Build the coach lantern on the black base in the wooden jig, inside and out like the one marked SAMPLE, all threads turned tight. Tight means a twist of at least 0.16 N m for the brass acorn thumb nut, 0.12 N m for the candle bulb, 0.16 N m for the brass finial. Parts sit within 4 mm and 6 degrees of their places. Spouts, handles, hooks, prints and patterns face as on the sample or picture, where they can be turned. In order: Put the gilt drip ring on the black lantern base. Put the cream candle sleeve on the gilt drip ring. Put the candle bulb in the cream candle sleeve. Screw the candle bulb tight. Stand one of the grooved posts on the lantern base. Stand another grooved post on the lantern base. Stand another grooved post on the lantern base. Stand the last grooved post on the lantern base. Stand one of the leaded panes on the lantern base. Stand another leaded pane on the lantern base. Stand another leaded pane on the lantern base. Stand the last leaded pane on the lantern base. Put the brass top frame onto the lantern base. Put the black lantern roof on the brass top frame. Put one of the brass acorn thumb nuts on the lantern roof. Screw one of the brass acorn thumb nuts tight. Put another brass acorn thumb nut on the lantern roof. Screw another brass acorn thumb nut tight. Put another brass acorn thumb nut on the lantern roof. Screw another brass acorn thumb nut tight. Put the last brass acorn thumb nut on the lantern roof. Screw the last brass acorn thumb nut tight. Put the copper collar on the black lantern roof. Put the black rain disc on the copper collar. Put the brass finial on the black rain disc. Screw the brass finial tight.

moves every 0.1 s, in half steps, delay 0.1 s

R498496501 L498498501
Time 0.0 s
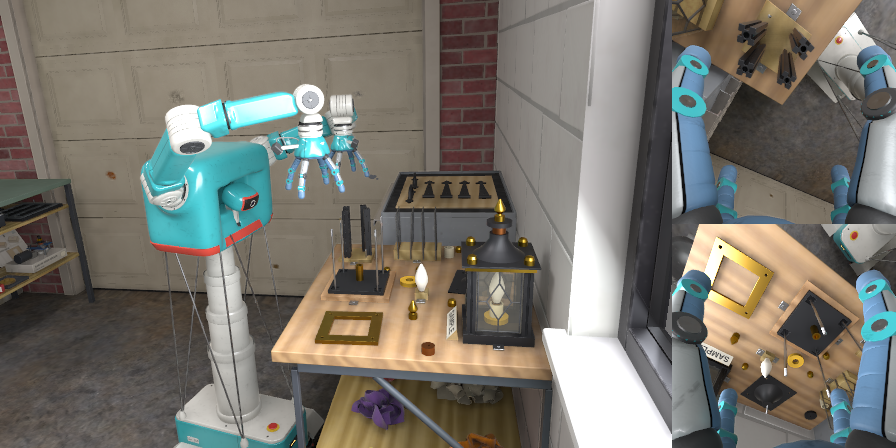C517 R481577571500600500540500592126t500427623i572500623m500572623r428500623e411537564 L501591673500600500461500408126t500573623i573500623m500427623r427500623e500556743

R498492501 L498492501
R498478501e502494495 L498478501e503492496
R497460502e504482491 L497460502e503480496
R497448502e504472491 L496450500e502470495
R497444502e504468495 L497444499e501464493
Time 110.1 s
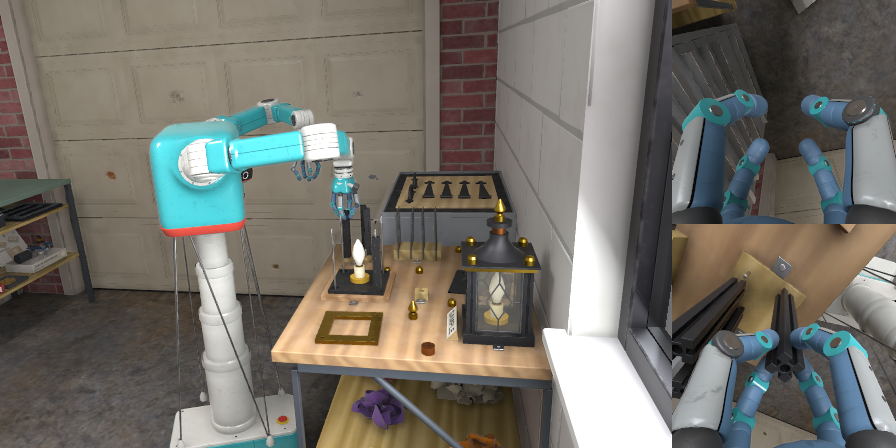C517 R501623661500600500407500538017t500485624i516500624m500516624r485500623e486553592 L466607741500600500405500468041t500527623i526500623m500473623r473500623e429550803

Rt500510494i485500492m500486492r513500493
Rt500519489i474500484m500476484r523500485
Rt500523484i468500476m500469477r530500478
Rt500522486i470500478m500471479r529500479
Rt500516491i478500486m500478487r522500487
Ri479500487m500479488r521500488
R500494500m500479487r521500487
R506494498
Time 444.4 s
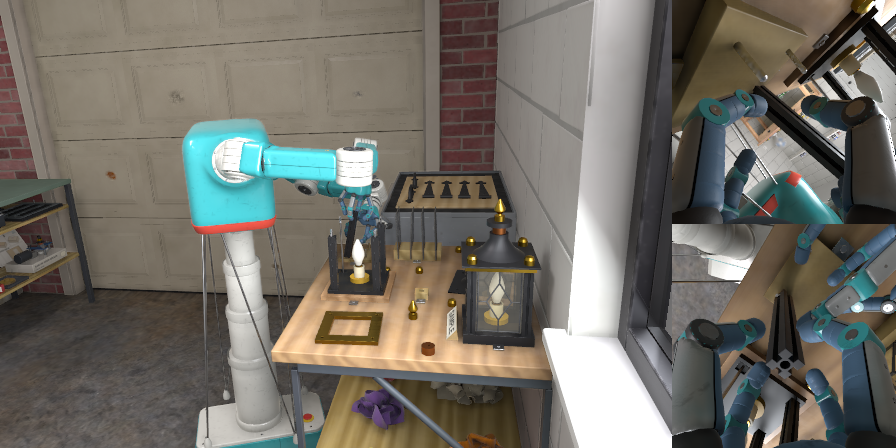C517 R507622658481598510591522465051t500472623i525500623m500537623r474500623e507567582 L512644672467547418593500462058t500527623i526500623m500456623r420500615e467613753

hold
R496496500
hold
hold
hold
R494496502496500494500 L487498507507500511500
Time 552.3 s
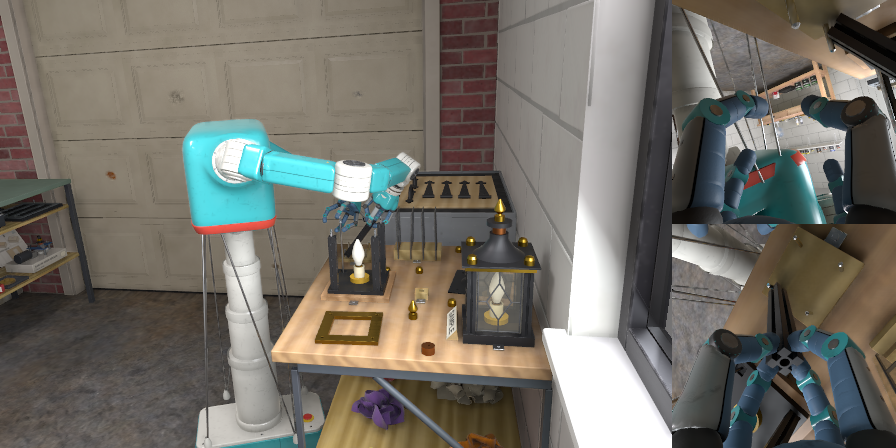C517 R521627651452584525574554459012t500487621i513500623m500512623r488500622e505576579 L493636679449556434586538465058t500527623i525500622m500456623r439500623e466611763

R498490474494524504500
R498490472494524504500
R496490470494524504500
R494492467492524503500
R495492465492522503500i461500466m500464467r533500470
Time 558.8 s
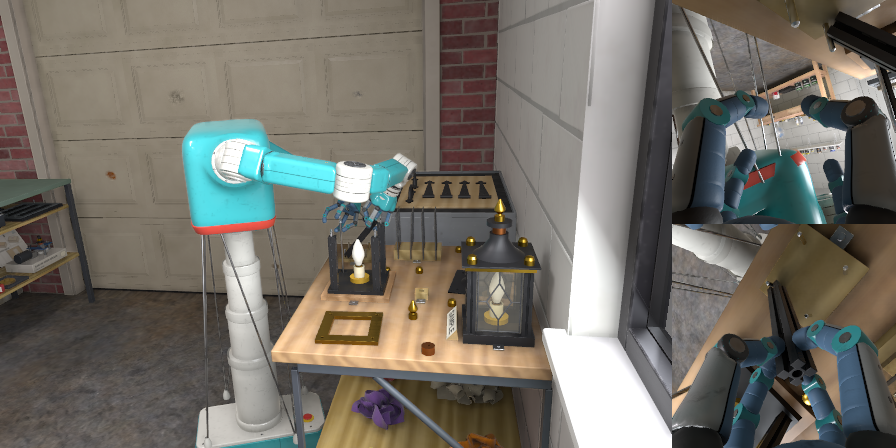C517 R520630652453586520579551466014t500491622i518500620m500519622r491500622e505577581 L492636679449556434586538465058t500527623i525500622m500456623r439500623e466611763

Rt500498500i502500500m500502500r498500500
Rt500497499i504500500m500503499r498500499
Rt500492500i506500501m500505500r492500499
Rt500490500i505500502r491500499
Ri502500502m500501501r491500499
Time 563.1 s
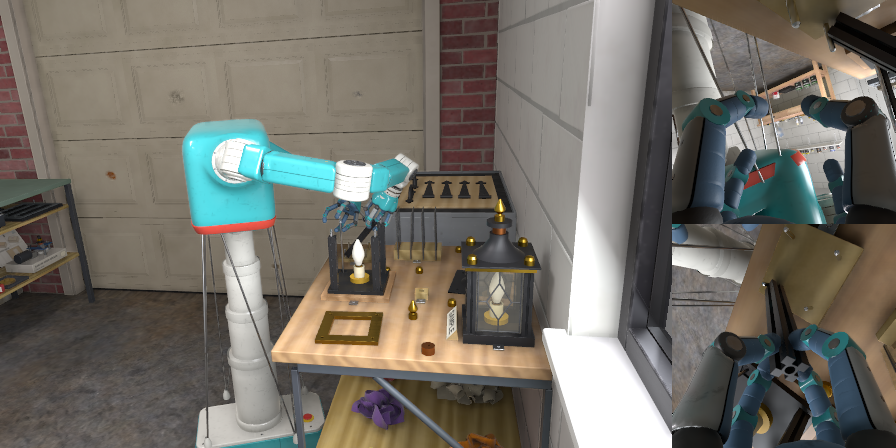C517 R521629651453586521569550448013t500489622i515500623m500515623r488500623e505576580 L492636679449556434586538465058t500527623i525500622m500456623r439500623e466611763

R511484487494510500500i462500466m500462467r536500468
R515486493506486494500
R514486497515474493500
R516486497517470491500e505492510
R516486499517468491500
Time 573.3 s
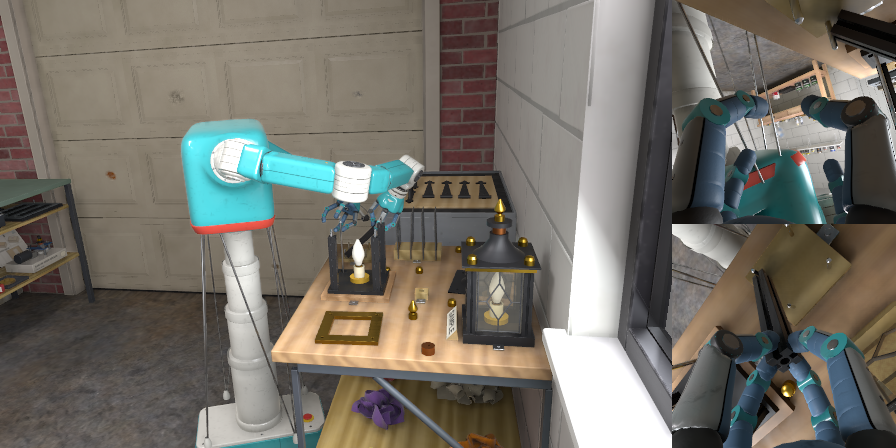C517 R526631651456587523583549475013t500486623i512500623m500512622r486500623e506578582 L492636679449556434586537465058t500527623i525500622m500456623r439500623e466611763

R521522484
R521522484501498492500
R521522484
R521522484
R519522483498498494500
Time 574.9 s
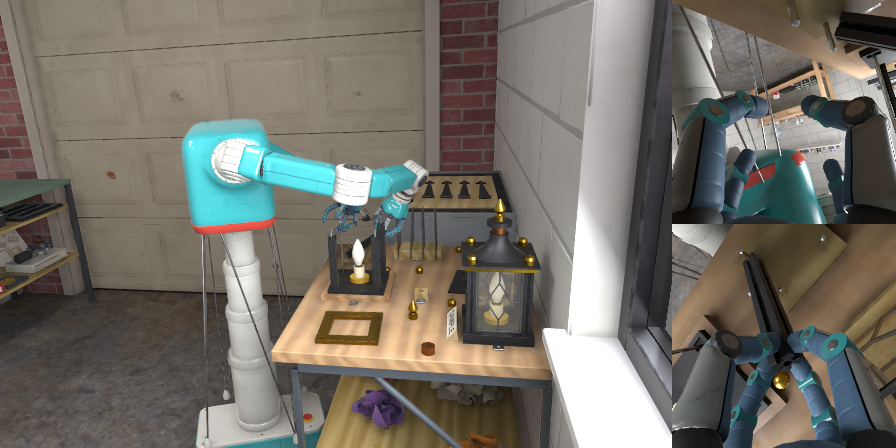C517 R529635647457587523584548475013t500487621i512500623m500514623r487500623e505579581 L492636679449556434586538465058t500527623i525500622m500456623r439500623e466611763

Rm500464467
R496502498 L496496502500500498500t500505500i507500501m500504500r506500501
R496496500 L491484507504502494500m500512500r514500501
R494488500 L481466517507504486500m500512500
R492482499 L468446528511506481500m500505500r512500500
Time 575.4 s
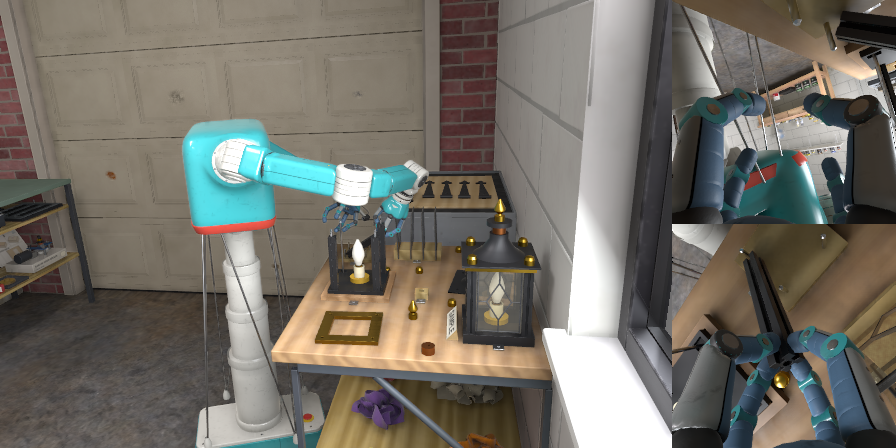C517 R529634647457587523584548475013t500487622i512500622m500514623r487500623e505579581 L492635679450557435586537465058t500530623i529500623m500459623r444500623e466610764

R490478499 L459432539514508477500i501500500m500504500r511500500
R490478501t500524485i467501472m501466470r534501472 L461430545514510477500r512500500
R492478501t500518490i473501480m501472479r528501480 L464436547514510477500r512500500
R494478500500500498500i473501480m501473479r528502480 L468444552514510479500t500498499i497500499m500504499r502500499
R494478500t500519489i473502480m501473479r528502480 L474450558516512479500t500500499i500500499m500501500r506500500
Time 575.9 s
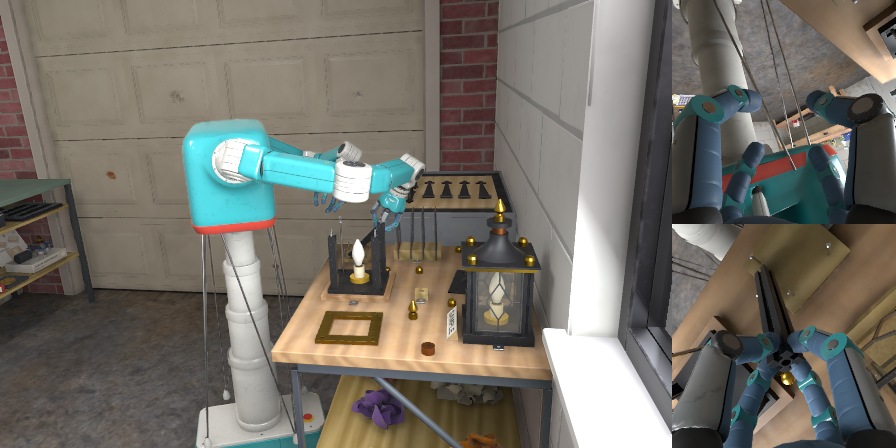C517 R527630647458588522585546474012t500487622i513500623m500513622r487500623e505576579 L483620690459574446590523462051t500532623i532500623m500467623r462500624e466601777

R494484500i472502479m501472478r528502480 L479458567516512479500t500501500r504500500e491462541
Ri472502479m501473479r528502480 L484466577516512479500i501500500
Ri472502479m501473480r528502480 L489470589516512479500t500500501
Ri472502479m502473480r528502480 L493472598516512479500
Ri472502479m502473480r528502480 L492474602517512481500e455436571
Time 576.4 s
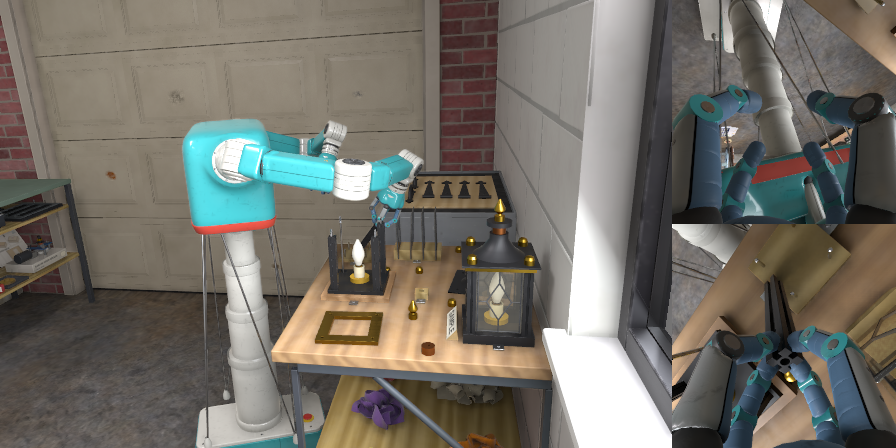C517 R527627647459588522585546474013t500487623i513500623m500513622r487500623e505575578 L479610710471588462589510455050t500532623i531500623m500468623r468500623e462589790

Ri472502479m502473480r528502480 L490474604517512481500e447434568
Rt501520488i472502479m502473481r528502481 L490474604517512481500e441440560
Ri472502479m502473481r528502481 L492476604519514481500e434432557
Ri472502479m502473481r528502481 L492474604519514483500e430432549
Rt501520488i472502479m502473481r528502481 L492474602519514483500
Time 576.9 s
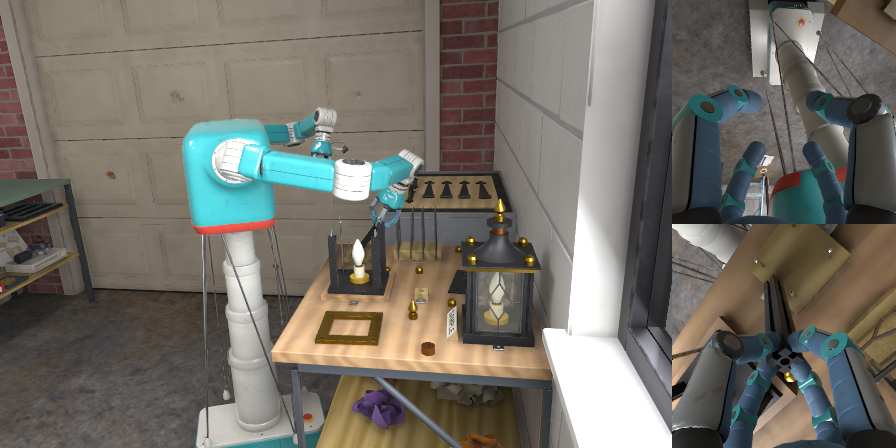C517 R527627647459588522585546474013t500487623i513500623m500513622r487500623e505575578 L477604738484597479585502447050t500531624i532500623m500468623r468500623e447573808

Rt501520488i472502479m502473481r528502480 L491476598519512483500
Rt501520488i472502479m502473481r528502480 L493478590519512483500
Rt501520488i472502479m502473481r528502481 L495482568517512487500
Rt501520488i472502479m502473481r528502481 L495488544513510491500
Ri472502479m503473481r528502481 L497492520508504495500
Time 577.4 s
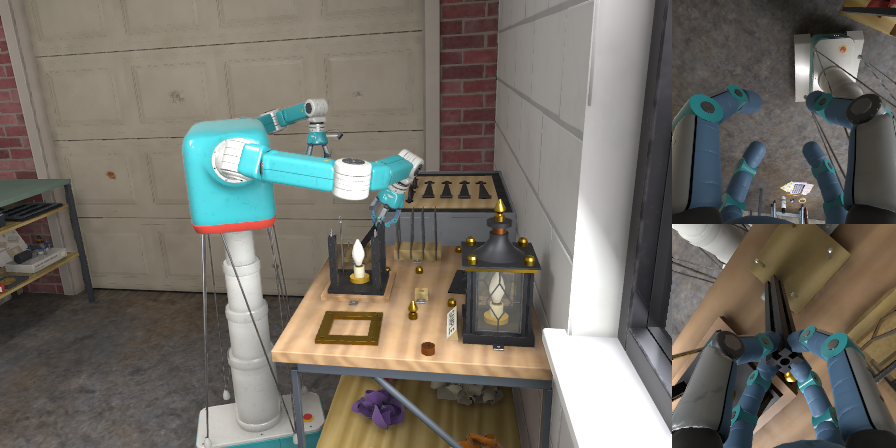C517 R526627647459588522585546474013t500487623i513500623m500513622r487500623e505574578 L476599763498600497578500437050t500531624i532500623m500468623r468500623e429561816

Rt501520487i472502479m503473481r528502480 L498496506
Rt501520487i472502479m503473481r528502480
Ri472502479m503473481r528502481
Rt501520488i472502479m503473481r528502481
Rt501520488i472502479m503473481r528502481
Rt501520488i472502479m503473481r528502481
Rt501520488i472502479m503473481r527502481 L494496500
Rt501520487i472502478m503473481r527502481 L492496499
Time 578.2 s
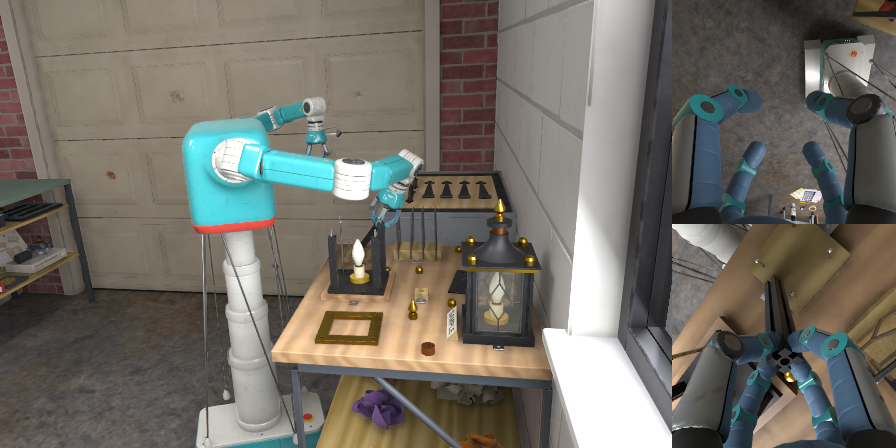C517 R527627647459588522585546474013t500487623i513500623m500513622r487500623e505574578 L476598766500600500577500436050t500531624i532500623m500468623r468500623e427560817

Rt501520487i472502478m503473481r527502481
Rt501520487i472502479m503473481r527502481
Rt501520488i472502479m503473481r527502481
Rt501520488i472502479m503473481r527503481
R494486498498500498500t501520488i472502479m503473481r527503481
R488470495498500494500t501520487i472502479m503473481r527503481
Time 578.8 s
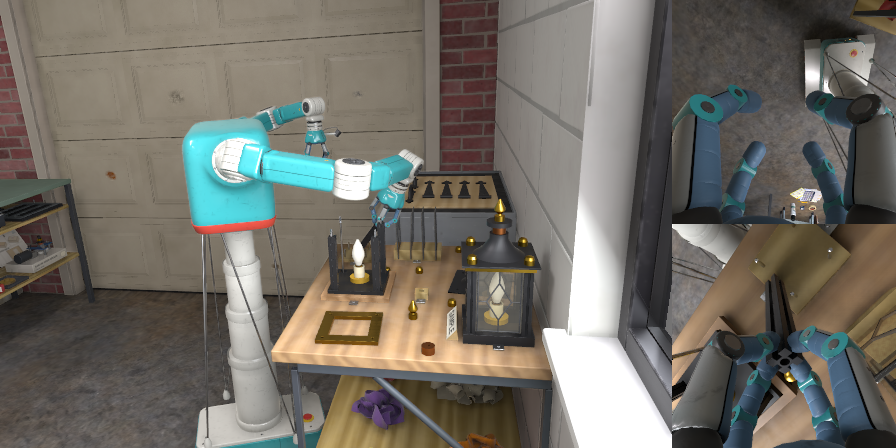C517 R527627647459588522585546474012t500487623i513500622m500513622r487500623e505574578 L475598766500600500577500436050t500531624i532500623m500468623r468500623e426559817

R483444491497498490500t501520487i471502478m503473481r527503481
R475420484495498488500t501520487i471502478m503473481r527503481
R469404482493496485500t501523485i469502475m503470478r530502478
R465400481493496485500t501525482i466502471m503468473r533502473
R463398481493498487500t501527480i464502468m503466471r536502470
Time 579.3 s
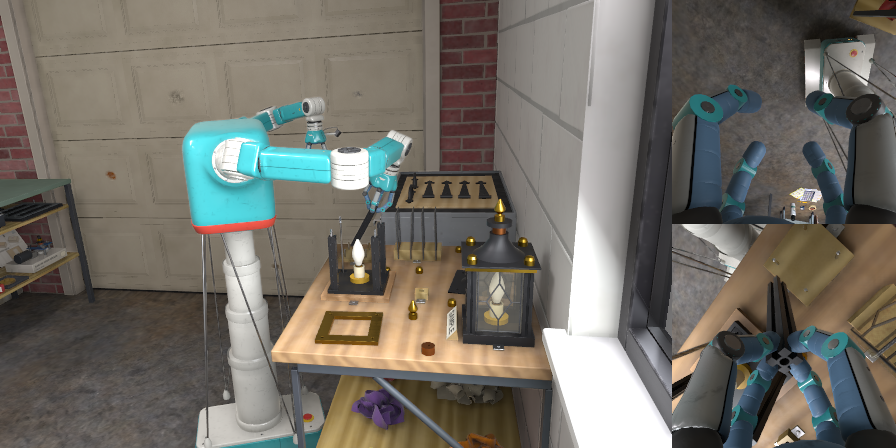C517 R522611644467593518589536474012t500487623i513500622m500513622r487500623e503565573 L475598766500600500577500436050t500531624i532500623m500468623r468500623e426559817

R463396481493498487500t501527480i464502468m503466471r536502470e486434479
R463396481493496485500t501527480i465502468m503466471r535502470e485434485
R463398481493496485500t501527480i465502468m503466471r535502470e485436491
R465404481493496487500t501527480i465502468m503466471r535502470
R467410484493498487500t501527480i465502468m503466471r535502470
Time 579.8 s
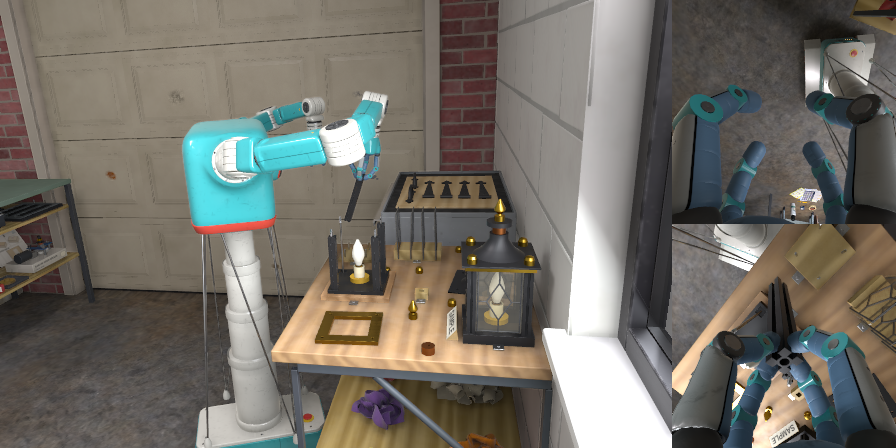C517 R513584640480597511594522475012t500487623i512500622m500513621r487500623e500548568 L475598766500600500577500436050t500531624i532500623m500468623r468500623e426559817

R467428480493498487500t501527480i465502468m503466472r535502470
R464452471493496487500t501527480i465502468m503466472r535502470
R459476457493496485500t501527480i465502468m503466472r535502470
R452494444493498485500t501527480i465502469m503466472r535502471
R454504446493498487500t501527480i465502469m503466472r535502471
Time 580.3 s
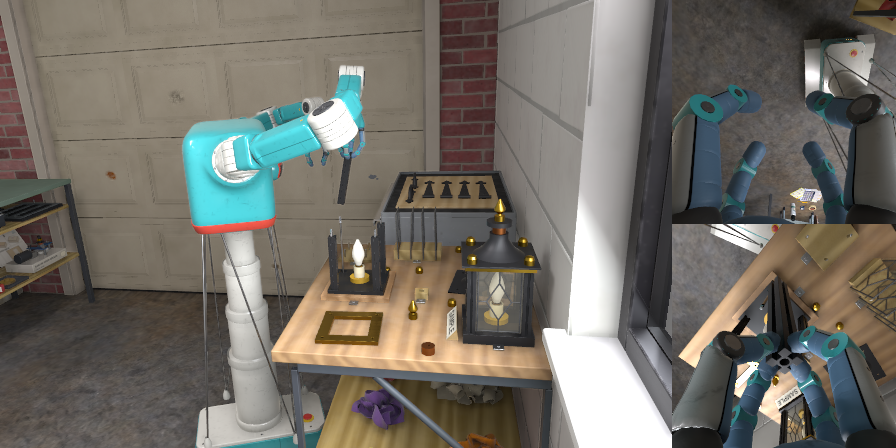C517 R504569632492600504597508477012t500487623i512500622m500513621r487500623e494538563 L475598766500600500577500436050t500531624i532500623m500468623r468500623e426559817

R465504461495498492500t501527480i465502469m503466472r535502471
R480502478496498496500t501527480i465502469m503466472r535502471
Rt501527480i465502468m503466472r535502471
R498498498t501527480i465502468m503466472r535502471
Rt501527480i465502468m503466472r535502471
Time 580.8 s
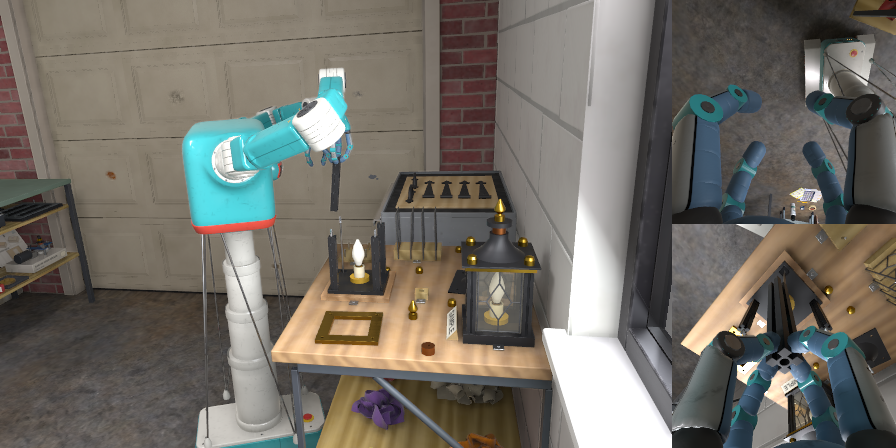C517 R496570623500600500598500478012t500487623i512500622m500513621r487500623e487537555 L475598766500600500577500436050t500531624i532500623m500468623r468500623e426559817

Rt501527480i465502468m504466472r535502471
Rt501527480i465502468m504467472r535503471
Rt501527480i465502468m504467472r535503471
R500498500t501527480i465502468m504467472r535503471
Rt501527480i465502468m504467472r535503471
Rt501527480i465502468m504467472r535503471
Rt501527479i465502468m504467472r534503471
Rt501527480i465502469m504467473r534503472
Rt501527480i465502469m504467473r534503472 E498500
Rt501527480i465502468m504467472r534503471 E481500
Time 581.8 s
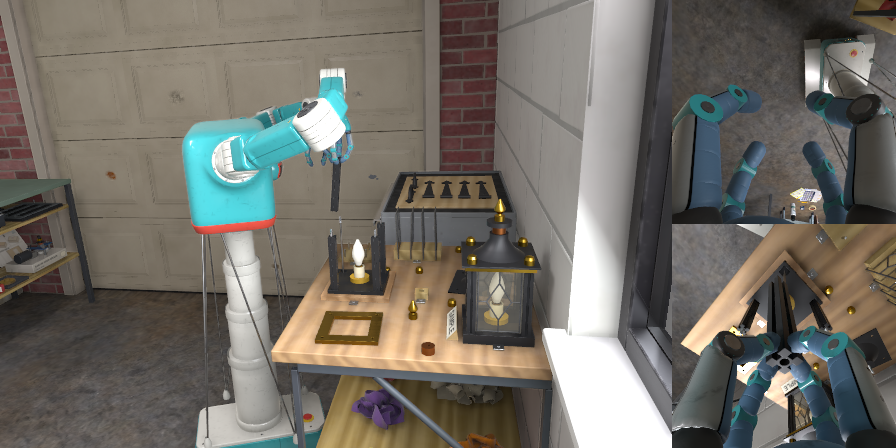C517 R497570623499600500598501478012t500488622i512500622m500513621r487500623e487537555 L475598766500600500577500436050t500531624i532500623m500468623r468500623e426559817

Rt501527480i465503469m504467473r534503472 E451500
Rt501527480i465503469m504467473r534503472 E417500
Rt501527480i465503469m504467473r534503472 E388501
Rt501527480i465503469m504467473r534503472 E371501
Rt501527480i465503468m504467473r534503472 E370501
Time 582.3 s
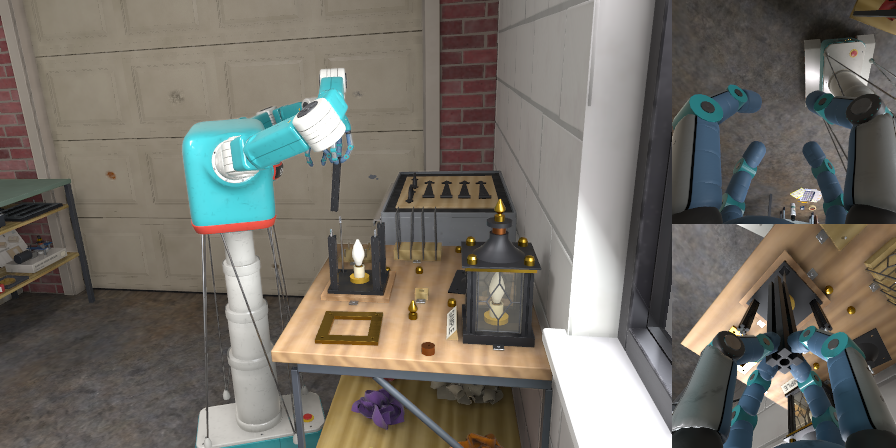C517 R497570623499600500598501478012t500488622i512500622m500513621r487500623e487537555 L475598766500600500577500436050t500531624i532500623m500468623r468500623e426559817

Rt501527480i465503468m504467473r534503472 E385500
Rt501527480i465503468m504467473r534503472 E414500
Rt501527480i465503468m504467473r534503472
Rt501527480i465503468m504467473r534503472
Rt501527480i465503468m504467473r534503472
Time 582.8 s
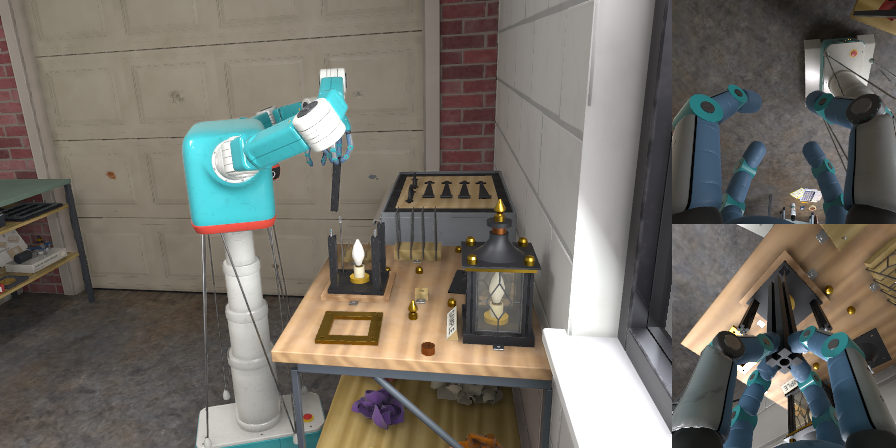C517 R497570623499600500598501478012t500488622i512500622m500513621r487500623e487537555 L475598766500600500577500436050t500531624i532500623m500468623r468500623e426559817

Rt501527480i465503468m504467473r534503472
Rt501527480i465503468m504467473r534503472
Rt501527480i465503468m504467473r534503472
Rt501527480i465503468m504467473r534503472
R497496500500500497500t501527480i465503468m504467473r534503472
R497496500497500492500t502527480i465503468m505467473r534503472
R496498501493500487500t502527480i465503469m505467474r534503473
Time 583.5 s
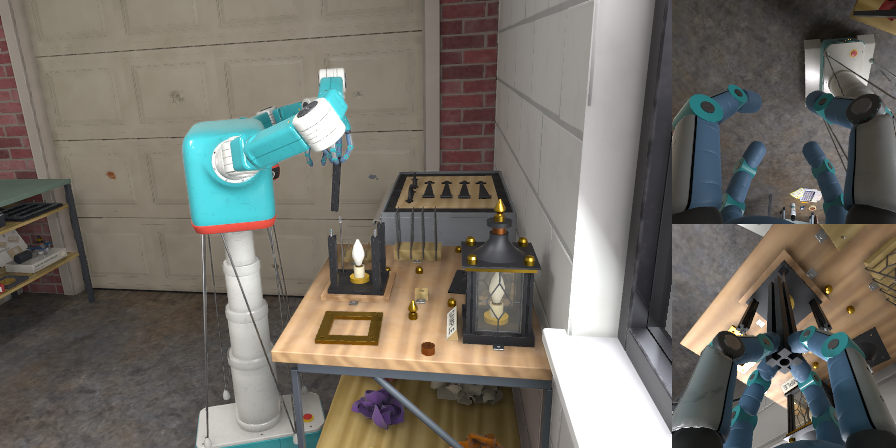C517 R497570623501600500598499478012t500488622i512500622m500513621r487500623e487537555 L475598766500600500577500436050t500531624i532500623m500468623r468500623e426559817

R497498503491500486500t502527480i465503469m505467474r534503473
R497498503493502485500t502527480i465503469m505467474r534503473
Rt502527480i465503469m505467474r534503473
Rt502527480i465503469m505467474r534503473
R499496499t502527480i465503469m505467474r534503473
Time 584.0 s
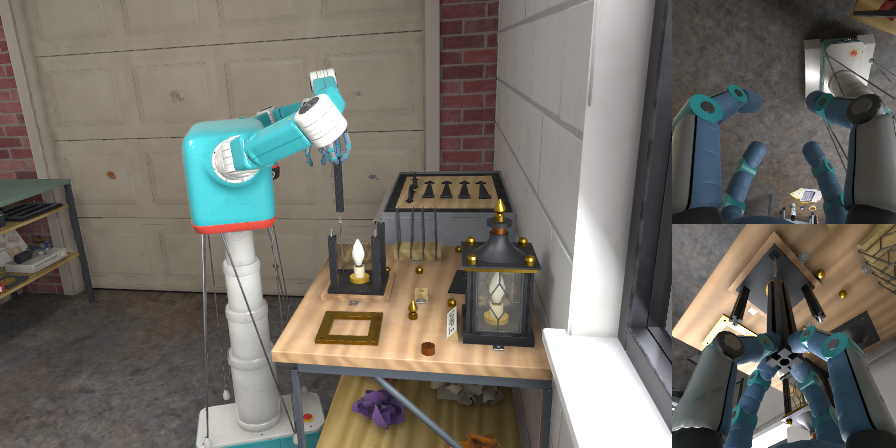C517 R497570624511599494597488478012t500488622i512500622m500513621r487500623e488535557 L475598766500600500577500436050t500531624i532500623m500468623r468500623e426559817

Rt502527480i465503469m505467474r533503473
R497498500t502527480i465503469m505467474r533503473
R496506501t502527480i465503469m505467474r533503473e497498497
R496514501t502527480i465503469m505467474r533504473
R496514501t502527480i465503469m505467474r533504473
R497510500t502527480i465503468m505467474r533504473
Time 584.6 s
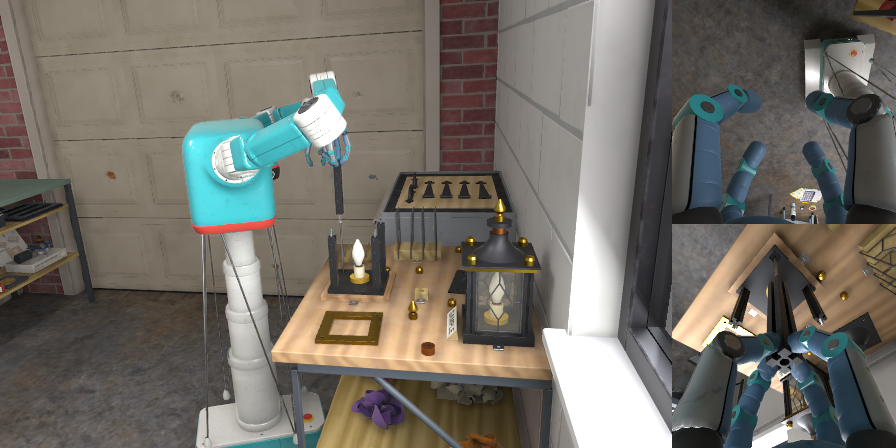C517 R496573624511599494597488478012t500488622i512500622m500513621r487500623e488535557 L475598766500600500577500436050t500531624i532500623m500468623r468500623e426559817

R497508500t502527480i465503468m505467474r533504473
R497510500t502527480i465503468m505467474r533504473
R499510499t502527480i465503468m505467474r533504473
R499508499t502527480i465503469m505467474r533504474
Rt502527480i465503469m505467474r533504474
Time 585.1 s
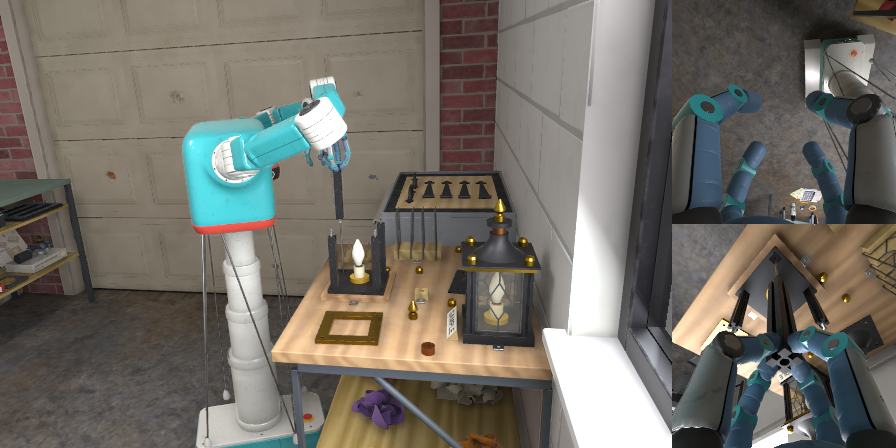C517 R496576624511599494597488478012t500488622i512500622m500513621r487500623e488536556 L475598766500600500577500436050t500531624i532500623m500468623r468500623e426559817

Rt502527480i465503469m505467474r533504474
R499498501t502527480i465503469m505467474r533504474
Rt502527480i465503469m505467474r533504474
R499500499t502527480i465503469m505467474r533504474
R499510499t502527480i465503469m505467474r533504474
R497524500t502527480i465503468m505467474r533504474
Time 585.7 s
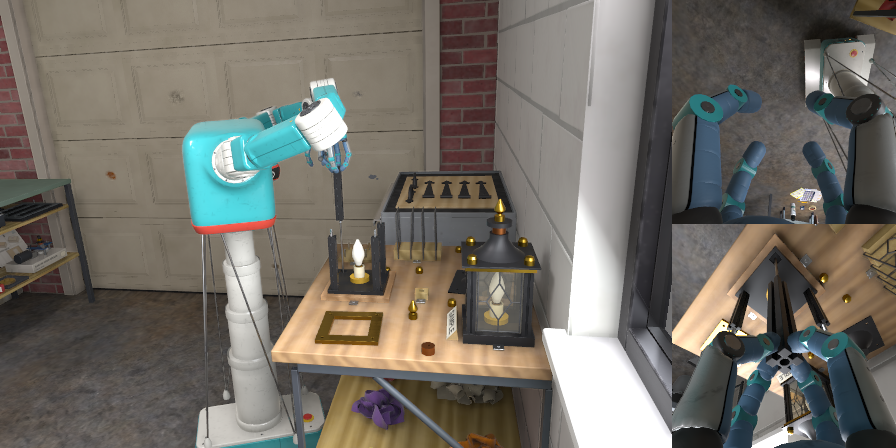C517 R496577624511599494597488478012t500488622i512500622m500513621r487500623e489537556 L475598766500600500577500436050t500531624i532500623m500468623r468500623e426559817

R499542501t502527480i465503468m505467474r533504474
R499554501t502527480i465503468m506467474r533504474
R497562500t502527480i465504468m506467474r533504474
R497566500t502527480i465504468m506467474r533504474
R499566499t502527480i465504468m506467474r533504474e506532497
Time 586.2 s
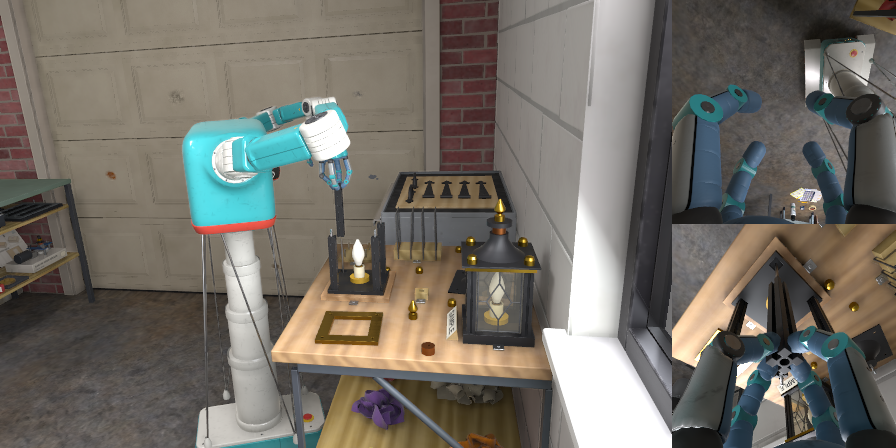C517 R496591624511599494597488478012t500488622i512500622m500513621r487500623e490543556 L475598766500600500577500436050t500531624i532500623m500468623r468500623e426559817

R499566499t502527480i465504468m506467474r533504474e506532500
R499566501t502526480i465504468m506467474r533504474e508536500
R499564501t502526480i465504468m506467474r533504474e509540503
R497554500t502527480i465504468m506468474r532504474e506534500
R497544500t502526480i465504468m506468474r532504474e504530501
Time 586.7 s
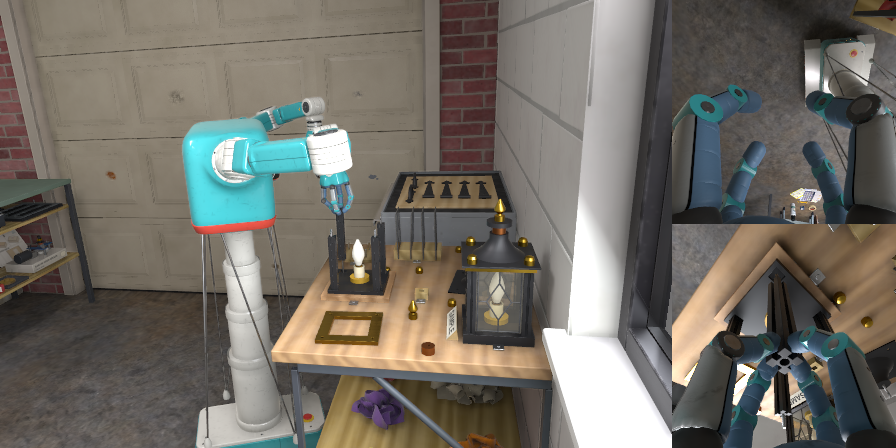C517 R496610624511599494597488478012t500488622i512500622m500513621r487500623e492553555 L475598766500600500577500436050t500531624i532500623m500468623r468500623e426559817

R499534499503500497500t502526480i465504468m506468474r532504474e499524496
R499526499504500496500t502526480i465504469m506468475r532504475e496514496
R497514500t502526480i465504468m506468474r532504474e499512499
R499506501500498500500t502526480i465504468m506468474r532504474e501506501
R499502501496494504500t502526480i465504468m506468474r532504474
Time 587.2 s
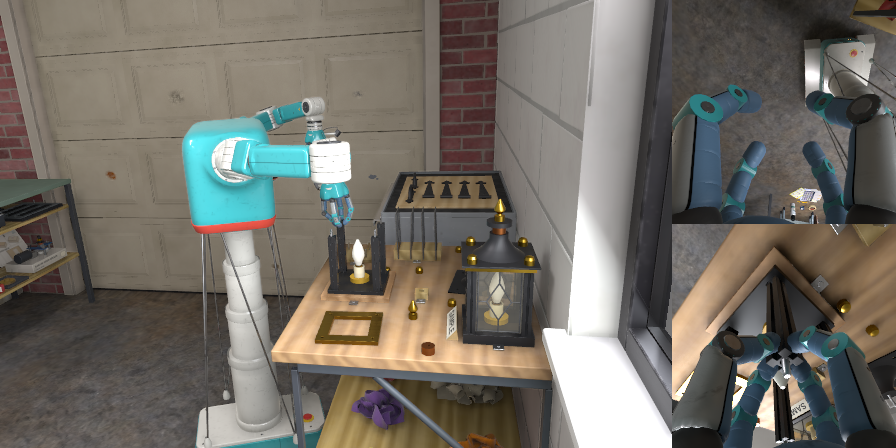C517 R496617624513599495596486478012t500488622i512500622m500513621r487500623e493558555 L475598766500600500577500436050t500531624i532500623m500468623r468500623e426559817

R500500500494494509500t502526480i465504468m506468474r532504474
R500498500496506507500t502526481i465504469m506468475r532505475
R499498499497512503500t502526480i465504469m506468475r532505475
R497498500499500501500t502526480i465504469m506468475r532505475
R499496501499490501500t502526480i465504469m506468475r532505475
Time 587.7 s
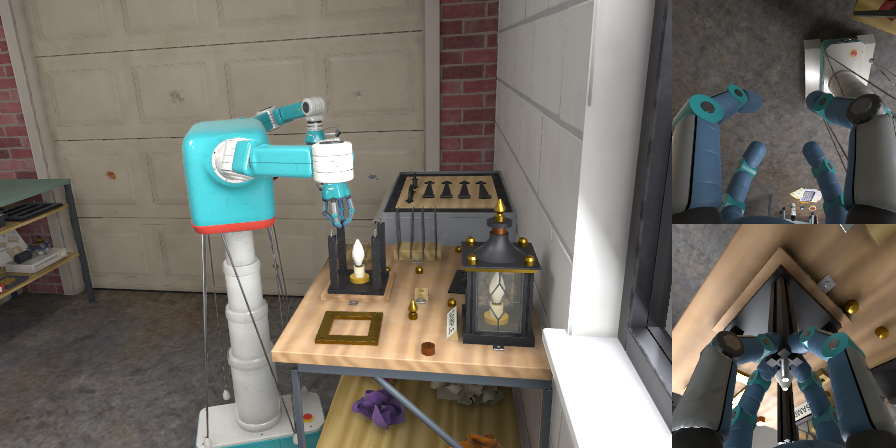C517 R496618624508599492597490476012t500488622i512500622m500513621r487500623e494559556 L475598766500600500577500436050t500531624i532500623m500468623r468500623e426559817

R499496501499500501500t502526480i465504469m506468475r532505475
R499496499499508501500t502526480i465504469m506468475r532505475
R499498499500500503500t502526480i465504469m506468475r532505475
R499498499500492503500t502526480i465504469m506468475r532505475
R497496500497500503500t502526480i465504469m506468475r532505475
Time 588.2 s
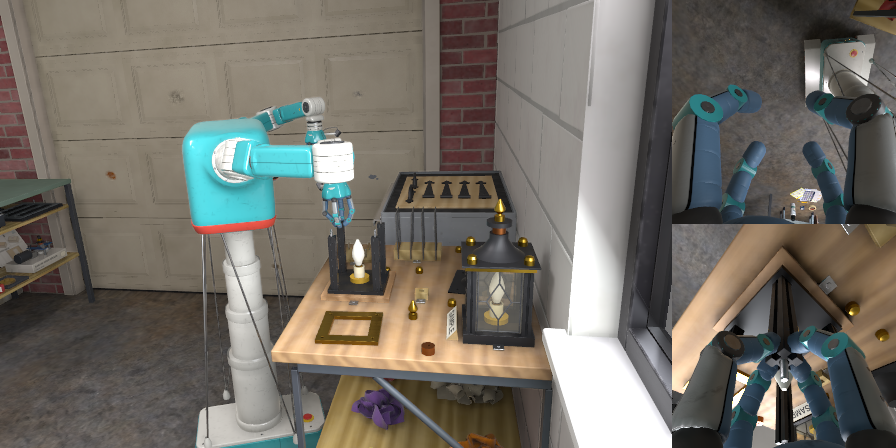C517 R496618624507599491597492479012t500488622i512500622m500513621r487500623e494559557 L475598766500600500577500436050t500531624i532500623m500468623r468500623e426559817

R497496500499510501500t502526480i465504469m506468475r532505475
R497500500503506494500t502526480i465504469m506468475r532505475
R497504500507496490500t502526480i465504469m507468475r532505475
Rt502526480i465504469m507468475r532505475
Rt502526480i465504469m507468475r532505475
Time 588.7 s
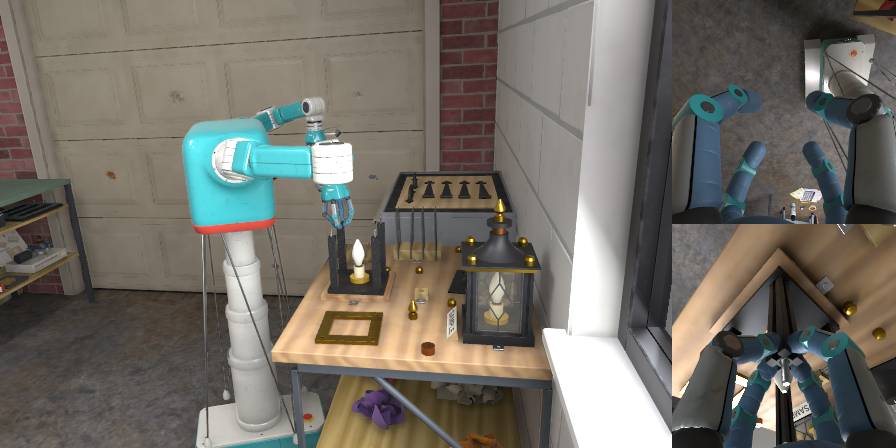C517 R496619624510599494597488478012t500488622i512500622m500513621r487500623e494559556 L475598766500600500577500436050t500531624i532500623m500468623r468500623e426559817

Rt502526480i465504469m507468475r532505475 L499498501
Rt502526480i465504469m507468475r532505475
Rt501518488i474502482m503477485r522502486
Rt500505498i493501497m501494498r506501498
Rt500499500i501500500m500501500r499500500
Rt500498500i502500500m500502500r498500500
Rt500497499i503500499m500502499r498500499
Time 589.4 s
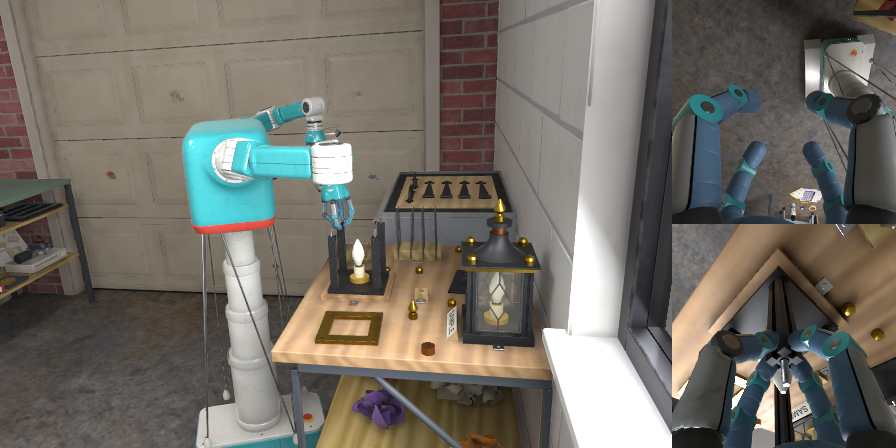C517 R496619624510599494597488478016t500485623i514500623m500515623r485500624e493560556 L475598766500600500577500436050t500531624i532500623m500468623r468500623e426559817

Rt500496499i504500499m500504499r494500499
R499498499t500494500i506500500m500507500r493500499
Ri505500501m500506501r495500500
Rm500503501
hold
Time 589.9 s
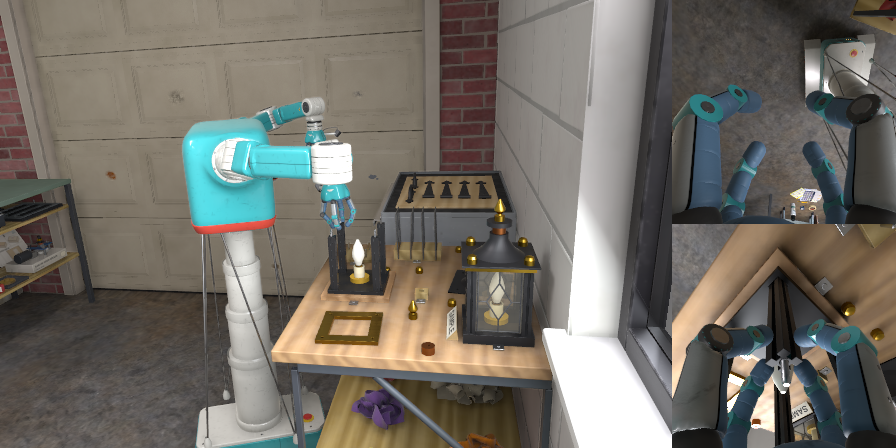C517 R496619624510599494597488478029t500479623i520500623m500521622r478500623e493559556 L475598766500600500577500436050t500531624i532500623m500468623r468500623e426559817

R499492499
R499480499
R500464500500498500500i501500500
R501452504500494500500
R507448507499488501500
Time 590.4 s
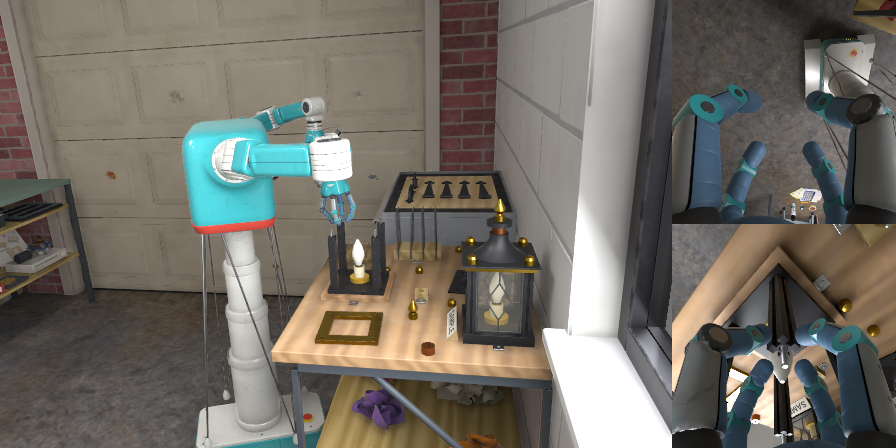C517 R496614624510599494597489479030t500478623i521500623m500522623r478500623e493557555 L475598766500600500577500436050t500531624i532500623m500468623r468500623e426559817

R517454517499478504500
R530468526500472506500
R543488539500470506500
R556502549500470506500
R567512560500470506500
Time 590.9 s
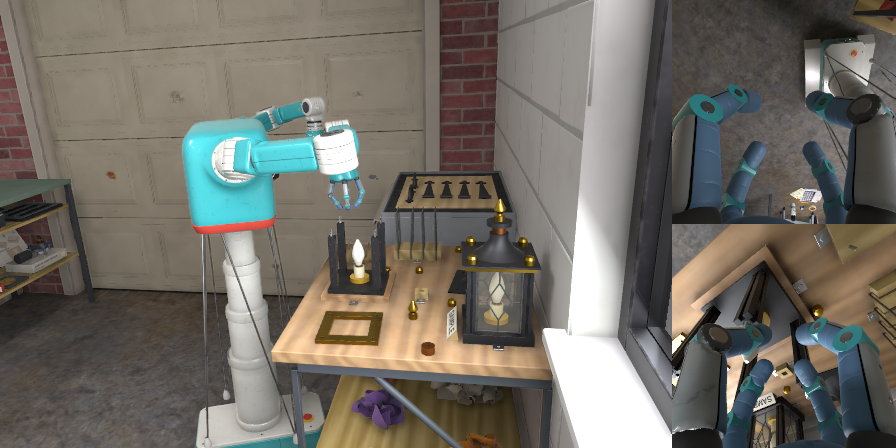C517 R504606631507600496600493501030t500478623i522500623m500522623r478500623e496554560 L475598766500600500577500436050t500531624i532500623m500468623r468500623e426559817

R575516567501470504500e538518570
R579518571500470503500e535516570
R579518571500470503500
R579518571501470504500
R579518568503468503500
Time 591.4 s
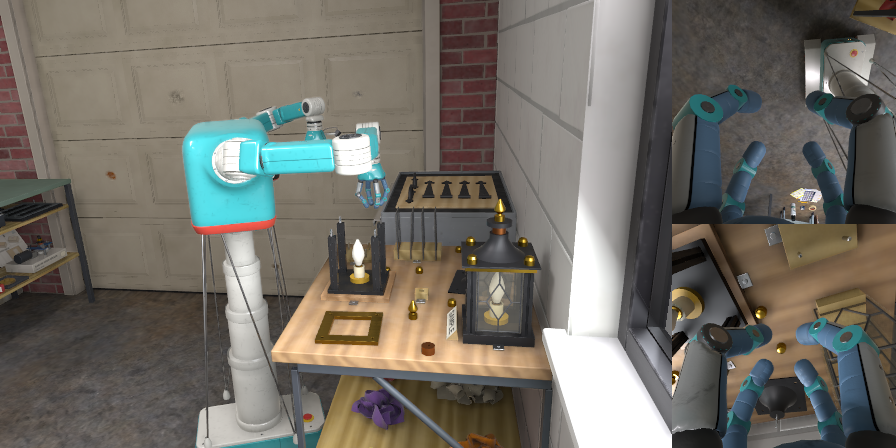C517 R525612649503600497596498529030t500478623i522500623m500522623r478500623e506559579 L475598766500600501577500436050t500531624i532500623m500468623r468500623e426559817

R573518565503468503500
R566514558503472503500
R549510542503476503500
R530506526501482501500
R511500511
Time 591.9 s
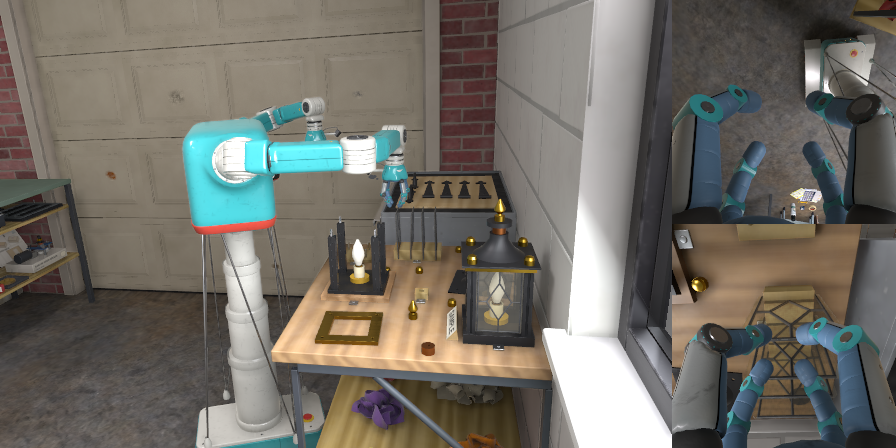C517 R542616664499600500585501552030t500478623i522500623m500522623r478500623e510563598 L475598766500600500577500436050t500531624i532500623m500468623r468500623e426559817

R503496503501498499500
R499496499
hold
R497502500i499500500r501500500
R496514499t500504498i493500497m500494498r507500497
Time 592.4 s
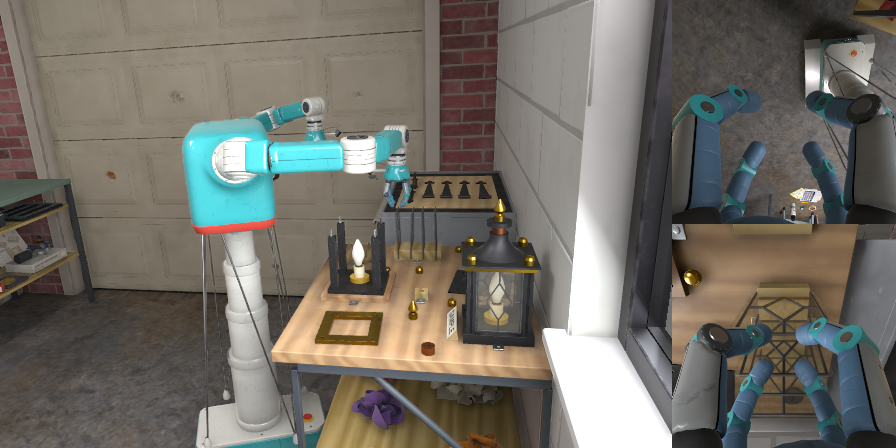C517 R543616665500600500584500554030t500478623i522500623m500522623r478500623e510563601 L475598766500600500577500436050t500531624i532500623m500468623r468500623e426559817

R496526499t500501500i499500500m500499500r501500500
R496532499t500505498i493500497m500493497r508500497
R497530500t500509496i488500494m500487494r513500494
R497524500t500499501i503500501m500502501r497500501
R499514499i506500503m500506503r493500503
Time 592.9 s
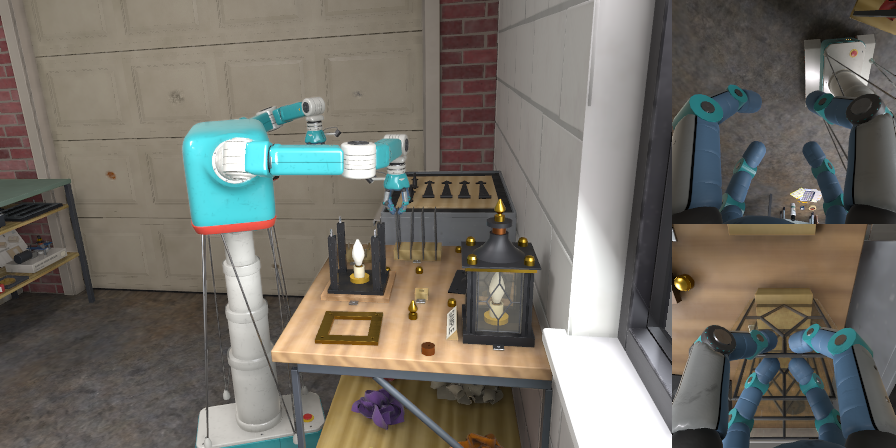C517 R543624665500600500584500554013t500486620i512500619m500512619r488500619e510567600 L475598766500600500577500436050t500531624i532500623m500468623r468500623e426559817

R499506499
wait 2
Rt500501500i499500500m500499500r501500500
Rt500505500i496500500m500496500r505500500
hold
Rt500504500i496500500m500496500r505500500
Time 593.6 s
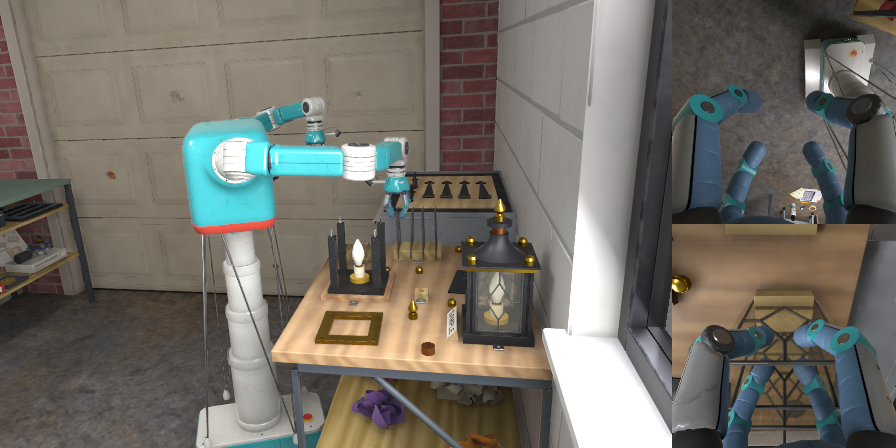C517 R543626665500600500584500554025t500481623i519500623m500519623r481500623e510568600 L475598766500600500577500436050t500531624i532500623m500468623r468500623e426559817

Rt500505500i496500500m500496500r505500500
Ri496500500m500496500r505500500
Rt500505500i495500500m500496500r505500500
Rt500505500i495500500m500495500r505500500
Rt500505500i495500500m500495500r505500500
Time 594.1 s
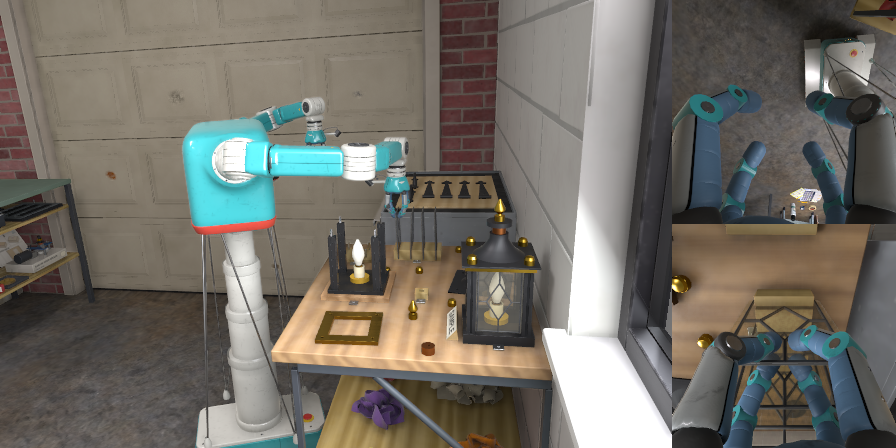C517 R543626665500600500584500554012t500488623i513500623m500514623r488500623e510568600 L475598766500600500577500436050t500531624i532500623m500468623r468500623e426559817

Rt500503500i495500500m500495500
Rt500499500i495500500m500495500r500500499
R497498500t500503498i497500498m500497498r505500497
Rt500510495i488500493m500488493r514500492
Rt500516490i481500486m500480486r522500486
Rt500518489i477500484m500477484r525500484
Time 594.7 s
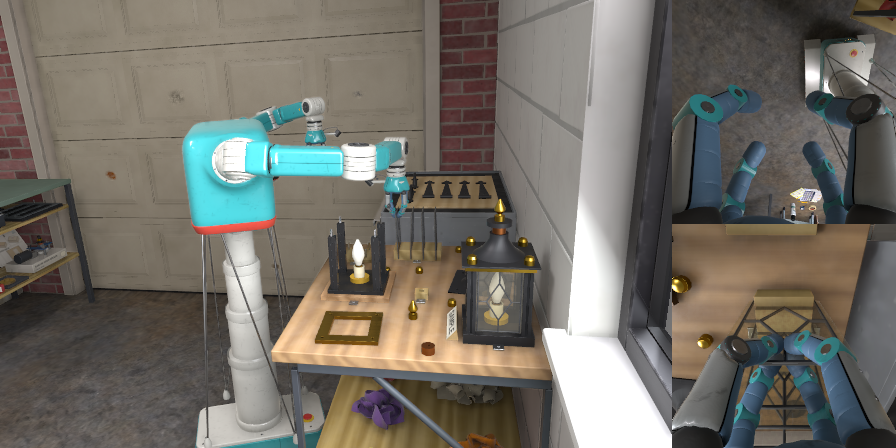C517 R542626665500600500584500554004t500491623i509500623m500509623r491500623e510568600 L475598766500600500577500436050t500531624i532500623m500468623r468500623e426559817

R499484499
R497470500t500516490
R497456500
R497448500500502500500
R497438497500512500500
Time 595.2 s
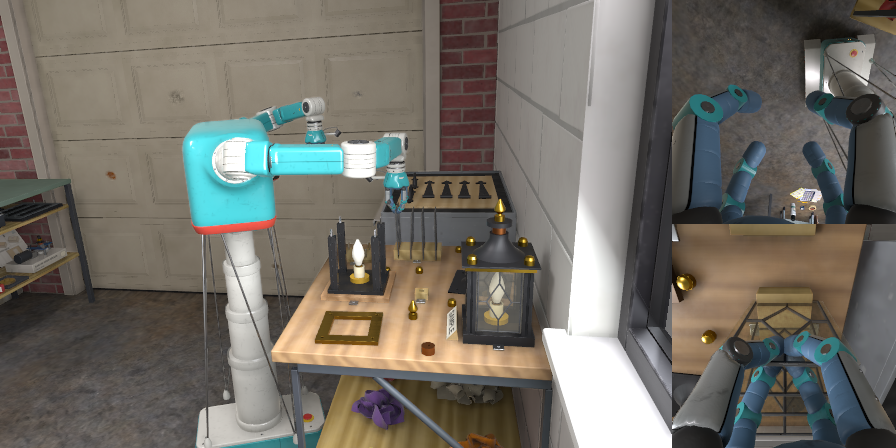C517 R542621664500600500584500554002t500493623i507500622m500508622r492500623e510565600 L475598766500600500577500436050t500531624i532500623m500468623r468500623e426559817

R496428493500522500500
R491424486500530500500
R488426480500532500500
R485430472500532500500
R481436468500532500500
